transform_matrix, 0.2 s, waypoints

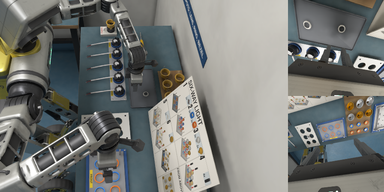R 301 -390 311, 0 0 -100, 0 -100 0, 110. L 430 47 71, -1 0 -100, -1 -100 0, 33. Base. Camera 318 -680 1081, 12 55 -83, 99 -11 7
right matrix: 1.000 0.000 0.000 0.301 0.000 -1.000 0.000 -0.390 0.000 0.000 -1.000 0.311; gripper: 0.110
left matrix: 1.000 -0.006 -0.006 0.430 -0.006 -1.000 0.002 0.047 -0.006 -0.002 -1.000 0.071; gripper: 0.033
base: 0.000 0.000 0.000

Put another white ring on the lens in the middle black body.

right matrix: 1.000 0.000 0.000 0.301 0.000 -1.000 0.000 -0.390 0.000 0.000 -1.000 0.310
left matrix: 1.000 -0.020 0.002 0.464 -0.020 -1.000 0.001 0.041 0.002 -0.001 -1.000 0.054
base: -0.001 0.000 0.000
